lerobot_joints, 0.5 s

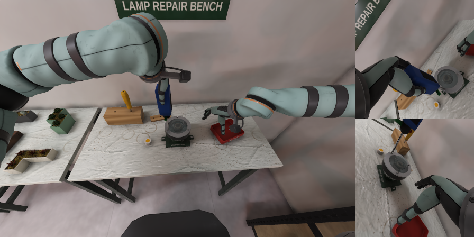R joints 97 82 -93 130 -127 50 -144, 449 -180 152, 0 0 -100, 84 55 0, 81, tips 13 -10 103, 18 89 104, 3 90 105. L joints 101 43 -60 112 108 -118 120, 466 9 293, 0 -1 -100, -99 14 0, 36, tips 12 -13 104, 17 -61 105, 3 -61 104. Torso joints 234. Base. Head -4 40. Camera 146 -8 537, 67 -6 -74, -8 -100 1
{"right_j1.pos": 97.0, "right_j2.pos": 82.4, "right_j3.pos": -93.5, "right_j4.pos": 129.9, "right_j5.pos": -127.5, "right_j6.pos": 49.8, "right_j7.pos": -144.2, "right_grip.pos": 100, "right_thumb_x.pos": 12.6, "right_thumb_y.pos": -10.3, "right_thumb_z.pos": 103.3, "right_index_x.pos": 17.8, "right_index_y.pos": 89.0, "right_index_z.pos": 104.3, "right_middle_x.pos": 3.4, "right_middle_y.pos": 89.6, "right_middle_z.pos": 105.3, "left_j1.pos": 101.0, "left_j2.pos": 43.1, "left_j3.pos": -59.5, "left_j4.pos": 112.1, "left_j5.pos": 107.8, "left_j6.pos": -117.7, "left_j7.pos": 119.5, "left_grip.pos": 44, "left_thumb_x.pos": 11.9, "left_thumb_y.pos": -12.6, "left_thumb_z.pos": 104.4, "left_index_x.pos": 17.4, "left_index_y.pos": -60.8, "left_index_z.pos": 105.3, "left_middle_x.pos": 3.0, "left_middle_y.pos": -61.3, "left_middle_z.pos": 104.3, "t1.pos": 234.0, "forward.pos": 0.0, "left.pos": 0.0, "turn_left.pos": 0.0, "pan.pos": -4.4, "tilt.pos": 40.1}

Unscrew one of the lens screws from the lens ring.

{"right_j1.pos": 97.1, "right_j2.pos": 82.3, "right_j3.pos": -93.5, "right_j4.pos": 129.7, "right_j5.pos": -127.2, "right_j6.pos": 49.8, "right_j7.pos": -144.4, "right_grip.pos": 100, "right_thumb_x.pos": 12.6, "right_thumb_y.pos": -10.3, "right_thumb_z.pos": 103.3, "right_index_x.pos": 17.8, "right_index_y.pos": 89.0, "right_index_z.pos": 104.3, "right_middle_x.pos": 3.4, "right_middle_y.pos": 89.6, "right_middle_z.pos": 105.3, "left_j1.pos": 100.4, "left_j2.pos": 43.0, "left_j3.pos": -59.8, "left_j4.pos": 112.4, "left_j5.pos": 107.2, "left_j6.pos": -117.6, "left_j7.pos": 119.6, "left_grip.pos": 26, "left_thumb_x.pos": 15.7, "left_thumb_y.pos": -45.5, "left_thumb_z.pos": 94.4, "left_index_x.pos": 16.9, "left_index_y.pos": -38.4, "left_index_z.pos": 98.3, "left_middle_x.pos": 3.3, "left_middle_y.pos": -51.2, "left_middle_z.pos": 101.2, "t1.pos": 233.5, "forward.pos": 0.0, "left.pos": 0.1, "turn_left.pos": 0.0, "pan.pos": -4.3, "tilt.pos": 40.1}
